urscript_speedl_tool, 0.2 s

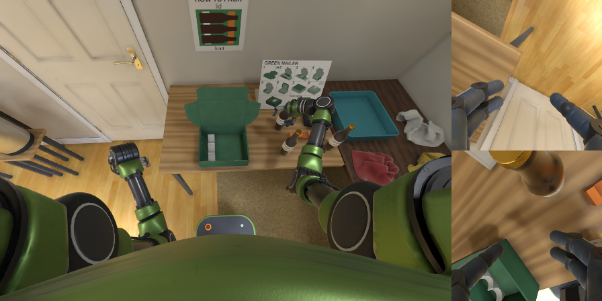R 306 723 558, -26 94 22, 82 34 -47, 58, tips 0 -38 146, 12 37 146, -12 37 146. L -403 757 287, 2 96 29, -89 15 -42, 58, tips 0 38 146, 12 -37 147, -12 -37 147. Base. Camera 912, 1 89 45, 100 -2 0

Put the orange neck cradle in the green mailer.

speedl(in_tool([0.107, 0.211, -0.029, 0.10, 0.07, 0.82]), a=5) # right
rq_move(137) # right
set_thumb([0.000, 0.000, 0.000]) # right
set_index([0.000, 0.000, 0.000]) # right
set_middle([0.000, 0.000, 0.000]) # right
speedl(in_tool([0.000, 0.000, 0.000, 0.00, 0.00, 0.00]), a=5) # left
rq_move(138) # left
set_thumb([0.000, 0.000, 0.000]) # left
set_index([0.000, 0.000, 0.000]) # left
set_middle([0.000, 0.000, 0.000]) # left
set_base([0.000, 0.000, 0.00])
